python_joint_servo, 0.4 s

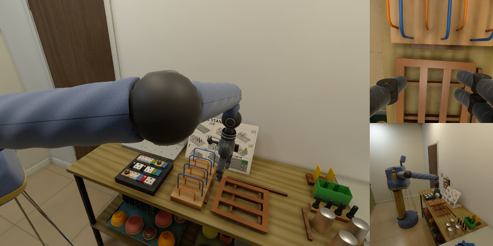R joints 115 61 -128 83 -76 14 94, 766 -652 181, -1 2 -100, 96 28 0, 71, tips 0 -48 177, 15 46 178, -15 46 178. Torso joints 784. Base. Camera 167 -915 738, 69 57 -45, 65 -76 2
arm.servo_j([2.013, 1.068, -2.235, 1.456, -1.327, 0.250, 1.633])
arm.gripper.move(0.071)
arm.move_thumb(0.000, -0.048, 0.177)
arm.move_index(0.015, 0.046, 0.178)
arm.move_middle(-0.015, 0.046, 0.178)
torso.move(0.784)
base.move(0.000, 0.000, 0.000)

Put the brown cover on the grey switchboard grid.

arm.servo_j([1.908, 1.053, -2.265, 1.267, -1.237, 0.276, 1.488])
arm.gripper.move(0.072)
arm.move_index(0.015, 0.047, 0.178)
arm.move_middle(-0.015, 0.047, 0.178)
